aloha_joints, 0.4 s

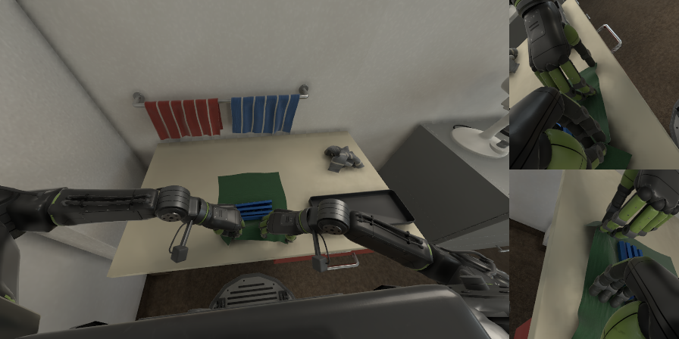R joints 12 50 -45 137 48 -63 -8, 270 -95 796, 2 3 -100, 36 93 3, 56, tips 15 11 124, 21 82 125, 4 82 125, -13 83 121, -28 84 109. L joints 74 47 -103 130 67 -41 -3, 285 47 823, 1 -1 -100, -2 100 -1, 0, tips 16 -45 121, 21 -58 126, 4 -56 125, -13 -50 122, -28 -52 109. Torso joints 393. Base. Head -6 50. Camera 97 -8 1357, 63 -6 -77, -10 -100 0
[1.296, 0.819, -1.803, 2.263, 1.172, -0.714, -0.057, 0.00, 0.016, -0.045, 0.121, 0.021, -0.058, 0.126, 0.004, -0.056, 0.125, -0.013, -0.050, 0.122, -0.028, -0.052, 0.109, 0.203, 0.878, -0.782, 2.392, 0.837, -1.093, -0.131, 0.58, 0.015, 0.011, 0.124, 0.021, 0.082, 0.125, 0.004, 0.082, 0.125, -0.013, 0.083, 0.121, -0.028, 0.084, 0.109, 0.393, 0.000, 0.000, 0.000, -0.099, 0.880]

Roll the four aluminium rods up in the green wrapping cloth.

[1.296, 0.819, -1.803, 2.263, 1.174, -0.714, -0.058, 0.00, 0.017, -0.057, 0.116, 0.020, -0.045, 0.121, 0.004, -0.050, 0.122, -0.013, -0.051, 0.122, -0.028, -0.052, 0.109, 0.200, 0.868, -0.786, 2.383, 0.830, -1.088, -0.135, 0.32, 0.015, 0.025, 0.124, 0.021, 0.069, 0.125, 0.004, 0.072, 0.125, -0.013, 0.070, 0.121, -0.028, 0.073, 0.109, 0.393, 0.000, 0.000, 0.000, -0.097, 0.879]
